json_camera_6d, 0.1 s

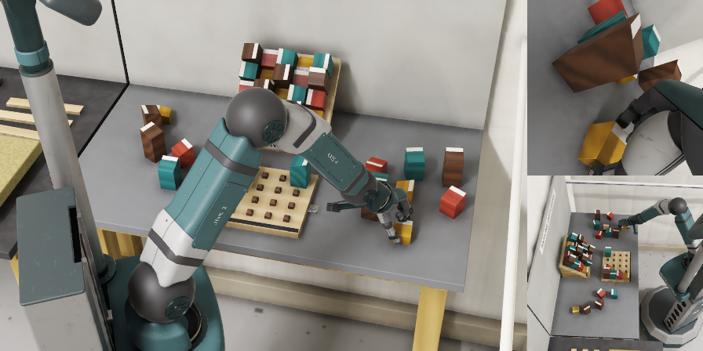R 301 118 1727, 36 80 48, 48 -60 65, 25, tips 15 19 124, 15 74 126, 6 44 74. Base. Camera 1270, -4 -75 -66
{"arm": {"position": [0.301, 0.118, 1.727], "rotation": [-0.802, 0.008, 0.598, 0.475, -0.598, 0.645], "gripper": 0.025, "thumb": [0.015, 0.019, 0.124], "index": [0.015, 0.074, 0.126], "middle": [0.006, 0.044, 0.074]}, "base": [0.000, 0.000, 0.000]}

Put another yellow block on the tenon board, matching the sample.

{"arm": {"position": [0.301, 0.118, 1.727], "rotation": [-0.804, 0.006, 0.595, 0.473, -0.600, 0.645], "gripper": 0.024, "thumb": [0.015, 0.018, 0.124], "index": [0.015, 0.072, 0.125], "middle": [0.006, 0.044, 0.073]}, "base": [0.000, 0.000, 0.000]}
